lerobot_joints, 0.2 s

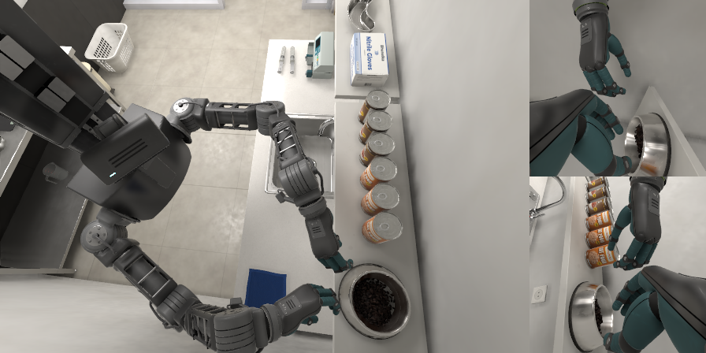R joints 77 15 -21 78 52 -83 -49, 703 -138 634, 66 -3 -75, 29 93 22, 34, tips 15 22 124, 21 72 125, 4 72 125, -12 72 121. L joints 95 20 -61 76 65 -60 -22, 697 0 635, 67 2 -74, -33 90 -27, 33, tips 15 -23 124, 21 -71 125, 4 -71 125, -13 -72 121. Torso joints 572. Base. Camera 592 -97 1281, -22 30 -93, 90 43 -7
{"right_j1.pos": 76.6, "right_j2.pos": 15.3, "right_j3.pos": -21.0, "right_j4.pos": 78.2, "right_j5.pos": 51.8, "right_j6.pos": -83.3, "right_j7.pos": -49.3, "right_grip.pos": 36, "right_thumb_x.pos": 15.0, "right_thumb_y.pos": 22.2, "right_thumb_z.pos": 124.2, "right_index_x.pos": 20.7, "right_index_y.pos": 71.5, "right_index_z.pos": 125.3, "right_middle_x.pos": 3.9, "right_middle_y.pos": 71.8, "right_middle_z.pos": 124.9, "right_ring_x.pos": -12.4, "right_ring_y.pos": 71.7, "right_ring_z.pos": 121.5, "left_j1.pos": 95.2, "left_j2.pos": 19.6, "left_j3.pos": -60.7, "left_j4.pos": 76.1, "left_j5.pos": 64.9, "left_j6.pos": -60.3, "left_j7.pos": -21.6, "left_grip.pos": 35, "left_thumb_x.pos": 14.8, "left_thumb_y.pos": -22.5, "left_thumb_z.pos": 124.0, "left_index_x.pos": 20.6, "left_index_y.pos": -70.8, "left_index_z.pos": 125.3, "left_middle_x.pos": 3.7, "left_middle_y.pos": -71.1, "left_middle_z.pos": 125.4, "left_ring_x.pos": -12.8, "left_ring_y.pos": -71.7, "left_ring_z.pos": 121.3, "t1.pos": 571.9, "forward.pos": 0.0, "left.pos": 0.0, "turn_left.pos": 0.0}

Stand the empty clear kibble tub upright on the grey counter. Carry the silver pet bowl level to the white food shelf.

{"done": true}
